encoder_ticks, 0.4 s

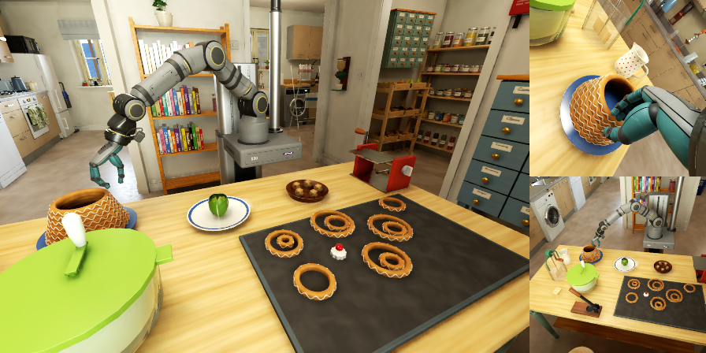R joints 65 42 0 80 -13 28 21, 296 -519 143, -3 9 -100, 24 -97 -10, 21, tips 12 22 104, 17 56 105, 4 56 105. Torso joints 581. Base. Camera 1023 -360 433, -84 36 -41, 39 92 -1
2790,2526,2051,2954,1902,2367,2282,21,12,22,104,17,56,105,4,56,105,581,0,0,2048

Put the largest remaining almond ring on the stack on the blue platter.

2916,2343,2213,3255,1948,2250,2058,21,12,22,104,17,57,105,4,56,105,581,0,0,2048
